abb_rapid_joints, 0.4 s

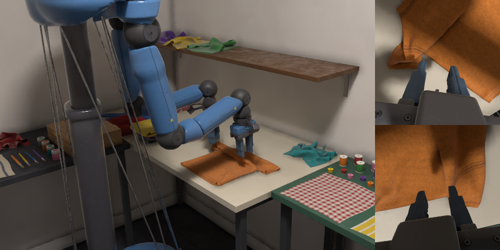R joints -19 6 103 0 -103 -91, 470 -84 78, 10 3 -99, 93 34 11, 35. L joints -24 -3 113 -4 -106 -21, 401 92 77, 10 4 -99, -68 -73 -9, 35. Torso joints 686. Base. Camera -135 -1525 766, 24 91 -34, 96 -27 -5
T_ROB_R: MoveAbsJ [-18.7,6.0,102.7,0.1,-102.6,-91.4], vmax, fine, tool0;
T_ROB_R: g_MoveTo 34.7;
T_ROB_L: MoveAbsJ [-23.9,-3.3,113.2,-4.4,-105.6,-20.7], vmax, fine, tool0;
T_ROB_L: g_MoveTo 34.9;
Set_torso [686.1];
Set_base [0.0,0.0,0.0];

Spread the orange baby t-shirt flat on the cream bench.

T_ROB_R: MoveAbsJ [-20.2,17.1,84.9,0.0,-97.1,-89.9], vmax, fine, tool0;
T_ROB_L: MoveAbsJ [-17.7,5.2,100.7,-2.9,-102.2,-17.0], vmax, fine, tool0;
Set_base [0.1,-0.1,0.0];
